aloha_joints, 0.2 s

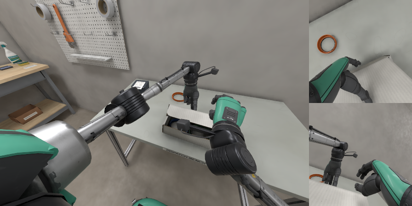R joints 30 29 -54 139 -36 -87 68, 459 -60 1090, 75 5 -66, 65 -20 73, 18, tips 15 31 125, 24 64 125, 6 63 125, -10 40 65, -21 39 59. L joints 76 1 -50 41 59 -96 40, 567 -4 967, -64 -25 -73, -75 0 66, 96, tips 15 16 120, 24 -105 125, 6 -106 125, -10 -40 66, -21 -39 59. Torso joints 292. Base. Camera 115 33 1357, 70 31 -64, 38 -93 -3
[1.329, 0.015, -0.865, 0.718, 1.035, -1.683, 0.706, 1.00, 0.015, 0.016, 0.120, 0.024, -0.105, 0.125, 0.006, -0.106, 0.125, -0.010, -0.040, 0.066, -0.021, -0.039, 0.059, 0.531, 0.503, -0.942, 2.429, -0.631, -1.520, 1.182, 0.19, 0.015, 0.031, 0.125, 0.024, 0.064, 0.125, 0.006, 0.063, 0.125, -0.010, 0.040, 0.065, -0.021, 0.039, 0.059, 0.292, 0.000, 0.000, 0.000]

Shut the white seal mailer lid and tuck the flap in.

[1.328, 0.017, -0.865, 0.723, 1.035, -1.683, 0.708, 1.00, 0.014, 0.016, 0.120, 0.024, -0.105, 0.125, 0.006, -0.106, 0.125, -0.010, -0.040, 0.066, -0.021, -0.039, 0.059, 0.584, 0.409, -1.085, 2.412, -0.695, -1.588, 1.044, 0.19, 0.015, 0.031, 0.124, 0.024, 0.064, 0.125, 0.006, 0.064, 0.125, -0.010, 0.040, 0.065, -0.021, 0.039, 0.059, 0.292, 0.000, 0.000, 0.000]
